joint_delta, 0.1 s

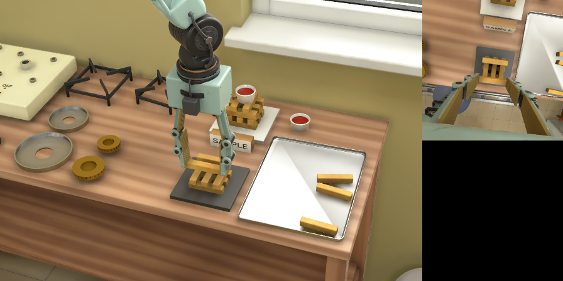R joints -50 39 115 0 26 -40, 473 529 103, 0 0 -100, 100 0 0, 83. Torso joints 157. Base. Camera 960 -603 1131, -30 73 -62, 94 35 -4

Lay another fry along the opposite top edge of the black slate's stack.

R500507499501496499499 B500500500
